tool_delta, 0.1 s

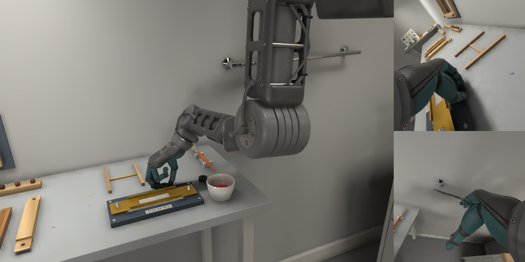R 268 83 978, -13 99 1, -9 -3 100, 96, tips 15 -12 123, 21 106 124, 4 106 125, -13 107 122. L -122 457 790, -1 100 1, 98 1 20, 20, tips 15 -28 125, 24 -62 126, 6 -65 125, -10 -40 59. Camera 477, -2 35 94, 100 5 0

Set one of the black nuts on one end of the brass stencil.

L500499485500500500485t500492498i499504499m500504499r500499499
